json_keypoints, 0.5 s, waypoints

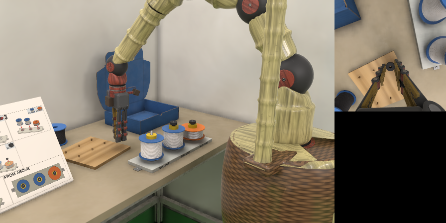R 635 197 65, 0 1 -100, -100 8 0, 26. Base. Camera -512 947 596, 72 -63 -30, -66 -76 1
{"arm": {"points": [634.4, 196.6, 185.2, 657.6, 195.4, 65.3, 612.0, 199.0, 65.2]}, "base": [0.0, 0.0, 0.000]}

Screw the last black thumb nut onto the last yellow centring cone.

{"arm": {"points": [552.2, 189.6, 257.7, 576.8, 194.5, 139.0, 545.9, 177.1, 137.2]}, "base": [-0.1, 0.1, 0.001]}
